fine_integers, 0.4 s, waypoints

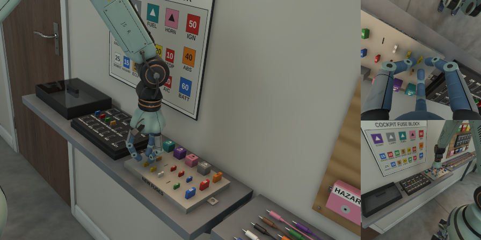R 352 -278 52, 0 0 -100, 27 96 0, 21, tips 0 -19 146, 16 9 147, -16 10 146. Base. Camera -297 -698 552, 80 40 -44, 49 -86 11
35233,-27756,5172,4291,31115,-6,2129,0,-1901,14626,1562,902,14653,-1624,965,14647,0,0,0

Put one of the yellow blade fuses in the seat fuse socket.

35233,-27756,3772,4050,31188,10,2100,0,-1697,14626,1379,807,14659,-1431,814,14645,17,30,0
